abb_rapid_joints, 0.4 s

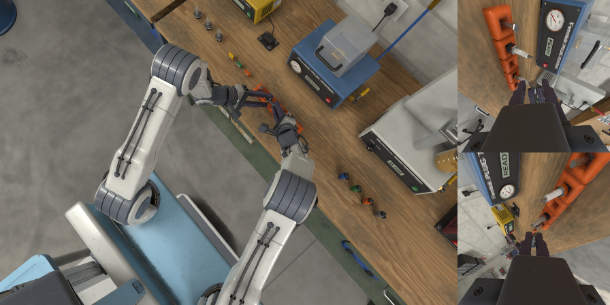R joints -23 61 92 -51 -36 143, 821 165 1002, 46 69 -56, -67 -14 -72, 8. L joints 21 60 112 -60 -58 124, 813 202 1001, 73 -50 -46, 58 12 81, 31. Torso joints 859. Camera 437 -15 1983, 15 16 -98, 76 -65 1
T_ROB_R: MoveAbsJ [-23.0,61.5,92.3,-50.6,-35.9,143.2], vmax, fine, tool0;
T_ROB_R: g_MoveTo 8.0;
T_ROB_L: MoveAbsJ [21.4,59.6,111.7,-60.0,-58.3,123.6], vmax, fine, tool0;
T_ROB_L: g_MoveTo 30.9;
Set_torso [858.7];

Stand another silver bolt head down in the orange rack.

T_ROB_R: MoveAbsJ [-22.8,61.7,92.4,-46.8,-35.4,134.4], vmax, fine, tool0;
T_ROB_R: g_MoveTo 0.0;
T_ROB_L: MoveAbsJ [25.9,57.8,113.5,-64.6,-58.2,118.2], vmax, fine, tool0;
